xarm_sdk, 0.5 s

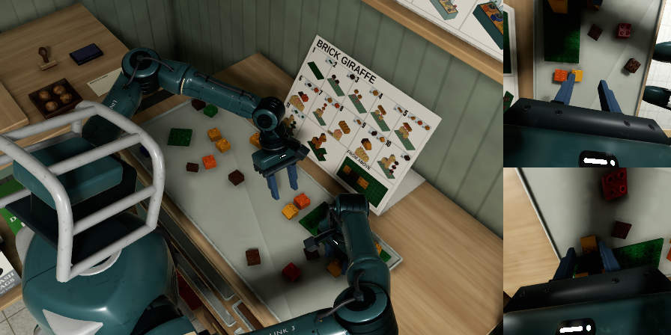R 503 -119 58, -1 0 -100, -10 99 0, 43. L 493 81 123, 0 -34 -94, -100 2 0, 43. Base. Camera -1 -532 1140, 35 54 -77, 83 -55 -1
right.set_servo_cartesian([502.9, -119.1, 58.1, 179.9, -0.7, -174.3])
right.set_gripper_position(336)
left.set_servo_cartesian([493.2, 80.9, 123.3, -179.7, -20.1, -91.0])
left.set_gripper_position(335)
base.move(0.0, 0.0, 0.0)

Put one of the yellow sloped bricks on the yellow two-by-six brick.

right.set_servo_cartesian([508.7, -113.3, 57.0, 179.9, -0.6, -174.3])
left.set_servo_cartesian([433.9, 188.5, 106.4, -179.8, -20.0, -97.7])
base.move(-0.1, -0.1, 0.0)
